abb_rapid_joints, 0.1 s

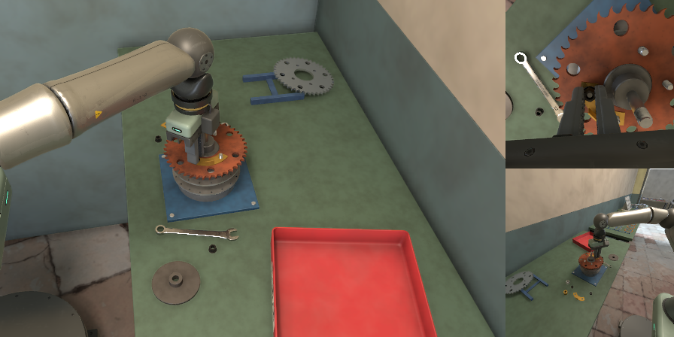R joints 53 52 86 95 -52 83 -105, 552 -14 123, 0 0 -100, 59 81 0, 11. Torso joints 425. Camera 487 -669 777, 18 66 -73, 97 -22 4
MoveAbsJ [52.7,52.0,85.5,95.5,-52.4,83.0,-104.9], vmax, fine, tool0;
g_MoveTo 11.0;
Set_torso [425.1];

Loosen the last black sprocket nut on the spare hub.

g_MoveTo 21.0;
